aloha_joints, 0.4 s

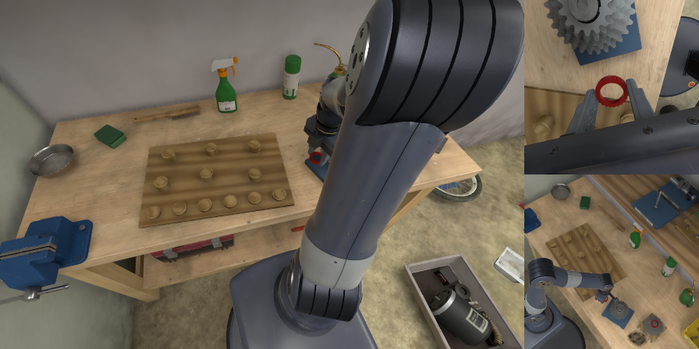R joints 27 20 105 1 52 -134, 388 -161 122, 5 -1 -100, -96 -29 -5, 40. Torso joints 534. Camera 9 131 668, 55 -17 -82, -30 -95 0
[0.467, 0.346, 1.832, 0.024, 0.915, -2.341, 0.36, 0.534]

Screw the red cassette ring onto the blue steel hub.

[0.574, 0.440, 1.642, 0.013, 1.043, -2.719, 0.27, 0.534]
